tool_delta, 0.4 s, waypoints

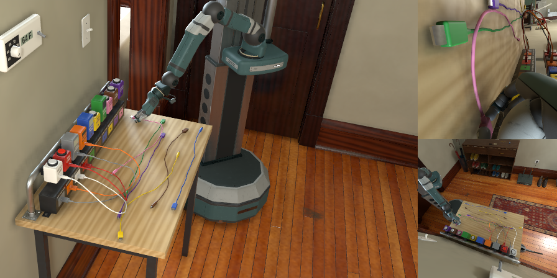R -197 1210 1943, -67 74 7, -11 0 -99, 4, tips 17 33 106, 18 60 108, 6 44 66. Base. Camera 1216, 6 55 83, 99 -11 0

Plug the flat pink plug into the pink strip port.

R468520494504513510496t501504498i501495497m500501497 B500500500
